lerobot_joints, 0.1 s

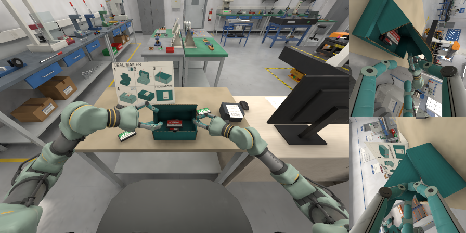R joints 21 43 -31 121 -143 43 38, 534 -120 127, 69 67 -28, -65 39 -66, 4, tips 0 -6 147, 7 3 146, -14 9 150. L joints 39 41 -27 138 -140 87 22, 446 82 221, 46 -72 -51, 72 -3 69, 54, tips 0 35 146, 30 -18 147, -30 -17 146. Torso joints 392. Base. Head 0 45. Camera 105 0 580, 71 0 -71, 0 -100 0
{"right_j1.pos": 21.2, "right_j2.pos": 42.7, "right_j3.pos": -30.5, "right_j4.pos": 121.3, "right_j5.pos": -142.6, "right_j6.pos": 42.6, "right_j7.pos": 38.1, "right_grip.pos": 3, "right_thumb_x.pos": 0.0, "right_thumb_y.pos": -5.8, "right_thumb_z.pos": 147.0, "right_index_x.pos": 6.8, "right_index_y.pos": 3.2, "right_index_z.pos": 145.6, "right_middle_x.pos": -14.1, "right_middle_y.pos": 9.2, "right_middle_z.pos": 149.6, "left_j1.pos": 39.3, "left_j2.pos": 40.9, "left_j3.pos": -26.5, "left_j4.pos": 138.3, "left_j5.pos": -139.5, "left_j6.pos": 87.4, "left_j7.pos": 22.2, "left_grip.pos": 38, "left_thumb_x.pos": 0.0, "left_thumb_y.pos": 35.0, "left_thumb_z.pos": 146.4, "left_index_x.pos": 29.9, "left_index_y.pos": -17.5, "left_index_z.pos": 146.9, "left_middle_x.pos": -30.4, "left_middle_y.pos": -17.4, "left_middle_z.pos": 146.4, "t1.pos": 392.4, "forward.pos": 0.0, "left.pos": 0.0, "turn_left.pos": 0.0, "pan.pos": -0.1, "tilt.pos": 45.0}

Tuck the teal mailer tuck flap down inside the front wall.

{"right_j1.pos": 21.7, "right_j2.pos": 42.9, "right_j3.pos": -31.2, "right_j4.pos": 120.8, "right_j5.pos": -141.5, "right_j6.pos": 42.4, "right_j7.pos": 37.4, "right_grip.pos": 0, "right_thumb_x.pos": 0.0, "right_thumb_y.pos": 3.2, "right_thumb_z.pos": 142.4, "right_index_x.pos": -1.2, "right_index_y.pos": -0.7, "right_index_z.pos": 141.3, "right_middle_x.pos": -0.3, "right_middle_y.pos": 0.0, "right_middle_z.pos": 141.8, "left_j1.pos": 58.9, "left_j2.pos": 32.8, "left_j3.pos": -38.4, "left_j4.pos": 132.8, "left_j5.pos": -140.8, "left_j6.pos": 99.3, "left_j7.pos": 22.0, "left_grip.pos": 38, "left_thumb_x.pos": 0.0, "left_thumb_y.pos": 35.5, "left_thumb_z.pos": 146.3, "left_index_x.pos": 30.0, "left_index_y.pos": -18.0, "left_index_z.pos": 146.8, "left_middle_x.pos": -30.6, "left_middle_y.pos": -17.9, "left_middle_z.pos": 146.3, "t1.pos": 392.3, "forward.pos": -0.1, "left.pos": 0.1, "turn_left.pos": 0.0, "pan.pos": 0.0, "tilt.pos": 45.0}
